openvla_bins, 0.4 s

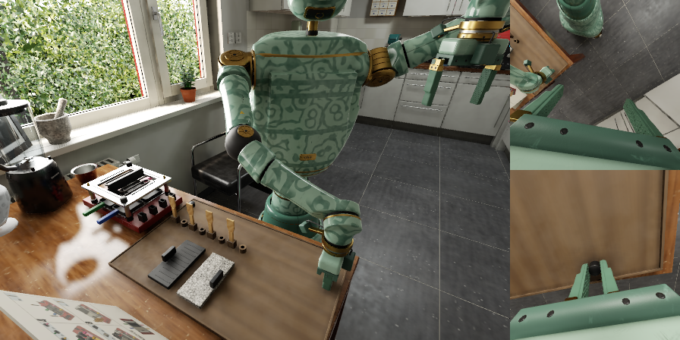R 191 287 654, 1 87 49, 50 -43 75, 20. L 445 -160 567, 0 87 49, 99 -5 10, 110. Base. Camera 595, 0 -87 -49

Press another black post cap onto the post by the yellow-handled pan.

100 98 126 128 128 128 0 128 128 128 128 128 128 255 128 128 128
